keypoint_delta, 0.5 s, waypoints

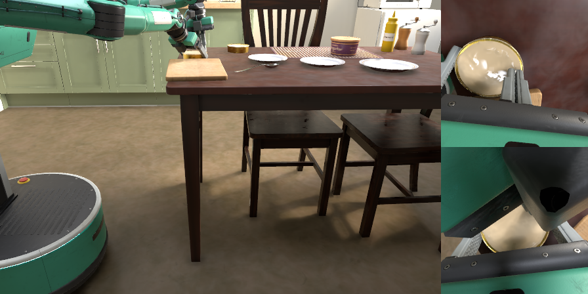R -109 251 1427, 36 70 62, 86 1 -50, 100. L -71 229 1428, 14 99 -3, 98 -15 -13, 2. Camera 1021, 0 43 90, 100 0 0

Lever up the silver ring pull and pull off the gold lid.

R500500501506502494490503504 L504500499500500502491500503
